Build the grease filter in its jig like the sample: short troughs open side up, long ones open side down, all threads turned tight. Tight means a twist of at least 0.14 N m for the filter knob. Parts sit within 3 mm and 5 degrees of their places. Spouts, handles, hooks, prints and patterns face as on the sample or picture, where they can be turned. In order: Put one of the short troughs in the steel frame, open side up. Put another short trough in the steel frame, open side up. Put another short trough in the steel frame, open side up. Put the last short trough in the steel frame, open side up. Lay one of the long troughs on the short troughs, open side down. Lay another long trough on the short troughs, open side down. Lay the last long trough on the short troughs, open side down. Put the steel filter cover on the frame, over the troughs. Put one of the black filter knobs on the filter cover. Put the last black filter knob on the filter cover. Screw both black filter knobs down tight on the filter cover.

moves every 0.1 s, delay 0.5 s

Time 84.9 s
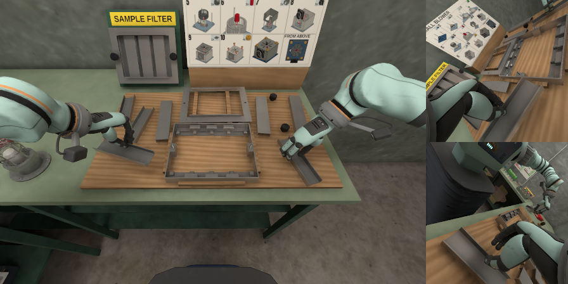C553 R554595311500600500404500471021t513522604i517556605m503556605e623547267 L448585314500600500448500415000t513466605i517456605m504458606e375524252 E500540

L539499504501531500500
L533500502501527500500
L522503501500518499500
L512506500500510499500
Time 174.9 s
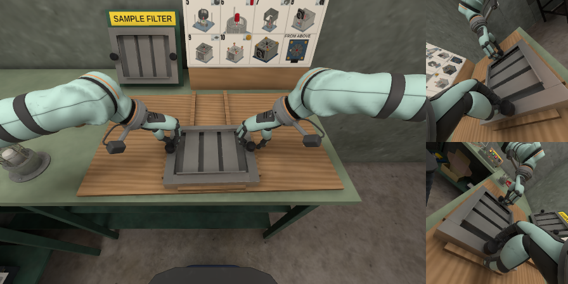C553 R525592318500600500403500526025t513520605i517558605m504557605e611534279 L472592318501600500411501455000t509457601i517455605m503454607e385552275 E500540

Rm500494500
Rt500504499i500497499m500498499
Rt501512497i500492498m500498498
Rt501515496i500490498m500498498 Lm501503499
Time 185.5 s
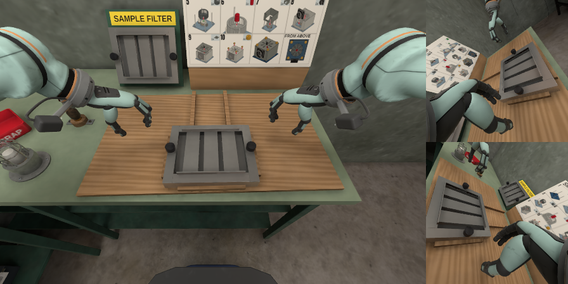C553 R542574320499600500431500573044t512511604i517568606m503568605e621523263 L455574316500600500418500443043t512488605i518433606m503433605e376538261 E500540

hold
hold
hold
hold
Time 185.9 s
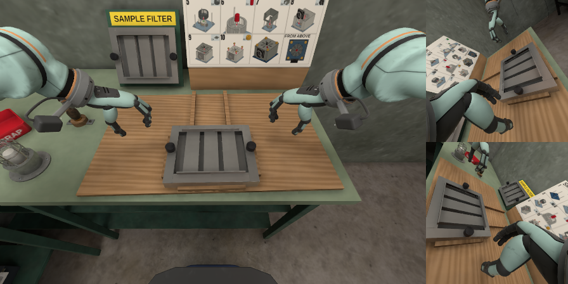C553 R542574320500600500431500573044t512511604i517568606m503568605e621522263 L454574316500600500418500443043t512488605i518433606m503433605e376538261 E500540

hold
hold
hold
hold
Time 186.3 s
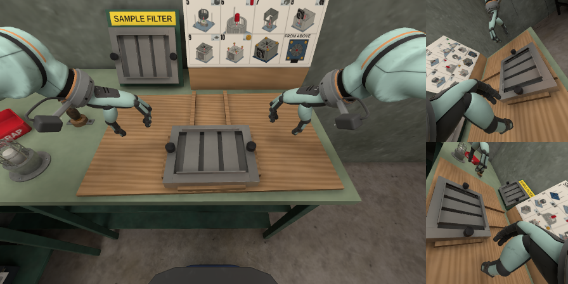C553 R542574320500600500431500573044t512511604i517568606m503568605e621522263 L455574316500600500418500443043t512488605i518433606m503433605e376538261 E500540

done
